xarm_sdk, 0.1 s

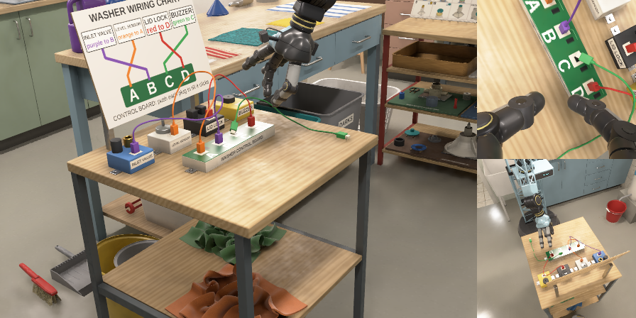R 797 -69 151, 35 19 -92, 81 -56 19, 27, tips 0 -26 176, 30 125 157, 0 24 178, -30 125 157. Base. Camera 40 1140 619, 53 -74 -41, -82 -57 -5
arm.set_servo_cartesian([796.6, -68.9, 150.6, 168.0, -20.5, 59.7])
arm.set_gripper_position(150)
arm.move_thumb(0.0, -26.5, 175.8)
arm.move_index(30.3, 124.7, 156.5)
arm.move_middle(0.0, 23.8, 178.4)
arm.move_ring(-30.3, 125.0, 156.8)
base.move(0.0, 0.0, 0.0)

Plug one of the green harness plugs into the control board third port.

arm.set_servo_cartesian([810.7, -77.1, 155.5, 178.4, -20.3, 40.0])
arm.set_gripper_position(151)
arm.move_thumb(0.0, -26.6, 175.7)
arm.move_index(30.3, 124.3, 157.0)
arm.move_middle(0.0, 23.7, 178.3)
arm.move_ring(-30.3, 124.5, 157.1)
